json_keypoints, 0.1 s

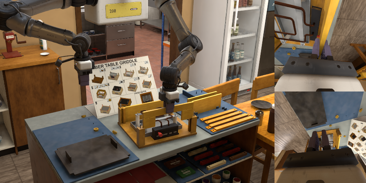R 341 -339 334, 1 -1 -100, -99 10 -1, 13. L 477 21 170, 0 0 -100, 99 -10 0, 10. Base. Camera 1614 -820 846, -80 47 -38, 51 86 0
{"right": {"points": [340.9, -338.4, 453.8, 357.7, -340.9, 333.9, 325.2, -337.6, 333.7]}, "left": {"points": [477.2, 20.6, 290.4, 491.8, 19.5, 170.4, 462.4, 22.5, 170.4]}, "base": [0.0, 0.0, 0.000]}

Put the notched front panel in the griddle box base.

{"right": {"points": [340.9, -338.4, 453.8, 357.7, -340.9, 333.9, 325.2, -337.5, 333.7]}, "left": {"points": [477.3, 20.7, 287.6, 487.1, 20.1, 167.6, 467.2, 22.1, 167.6]}}
